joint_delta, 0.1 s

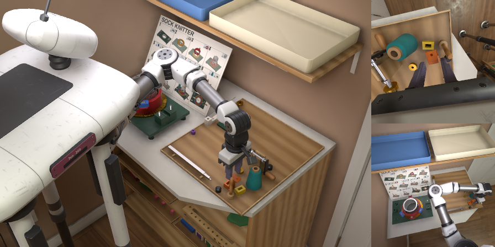R joints -3 101 90 118 80 85 -12, 478 -357 88, 0 1 -100, -98 21 0, 34. Torso joints 570. Base. Camera -428 -785 1179, 62 42 -66, 55 -84 -2

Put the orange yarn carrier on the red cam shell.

R503487524503525484498500
